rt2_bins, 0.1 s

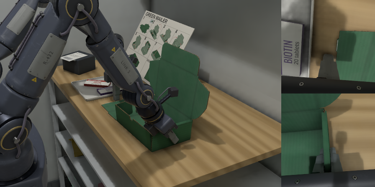R 546 -217 827, 57 3 -82, 6 -100 0, 9. L 524 169 812, 0 0 -100, 5 -100 0, 0. Base. Camera 17 -1002 1411, 42 80 -42, 89 -46 0

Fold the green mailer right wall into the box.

0 128 128 124 128 128 128 237 128 128 128 128 128 128 254 128 128 128
